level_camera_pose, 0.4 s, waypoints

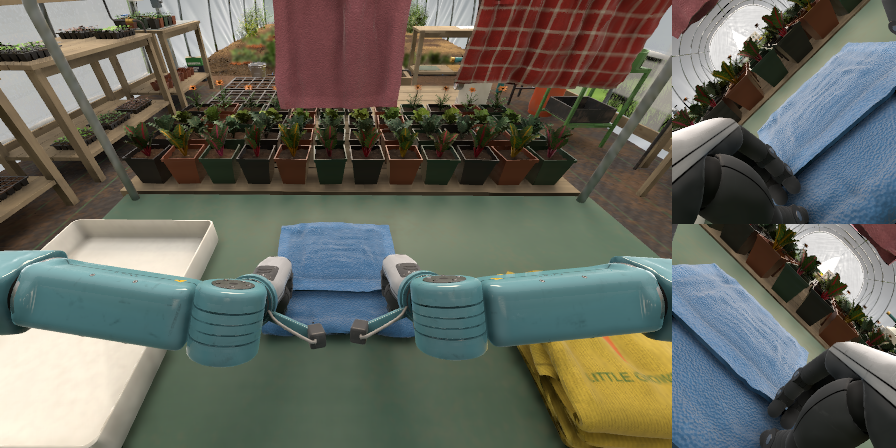R 95 421 298, 0 98 18, 0 -18 98, 12, tips 15 33 124, 21 60 125, 4 60 125. L -91 422 294, 0 98 19, 0 19 -98, 12, tips 15 -33 124, 21 -60 126, 4 -60 126. Base. Head 0 40. Camera 447, 0 64 77, 100 0 0
R524605324500598518500482598012t500500500i500500500m500500500 L477605324500598519500519402012t500500500i500500500m500500500 B500500500 E500500

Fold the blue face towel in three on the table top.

R524606325500598518500482598015t500497500i500503500m500503500 L477606324500598518500518402014t501503500i500498500m500497500
